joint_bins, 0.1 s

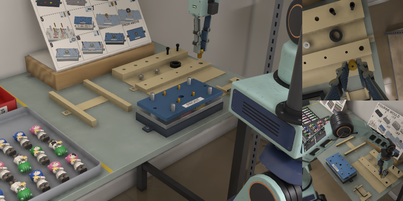R joints 15 43 11 93 -11 44 -15, 566 -72 901, 1 -1 -100, 26 -96 1, 23. Torso joints 386. Base. Camera -579 741 1436, 77 -42 -48, -47 -88 2

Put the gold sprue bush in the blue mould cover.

124 119 128 142 129 122 134 1 128 128 128 128
